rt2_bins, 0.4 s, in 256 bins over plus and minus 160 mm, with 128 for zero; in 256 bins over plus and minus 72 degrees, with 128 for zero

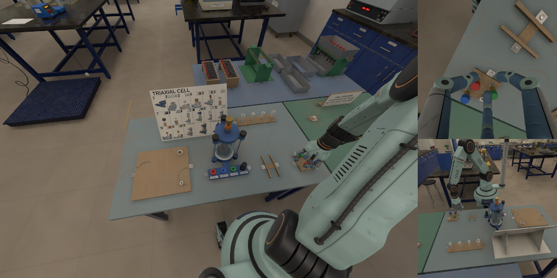R 268 -318 83, 0 1 -100, 100 8 0, 38, tips 0 -27 146, 24 13 146, -23 14 146. Base. Camera 41 198 718, 56 -9 -82, -16 -99 0

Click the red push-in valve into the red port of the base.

0 124 98 120 128 127 136 186 128 128 128 128 128 128 128 128 128 128 128 128
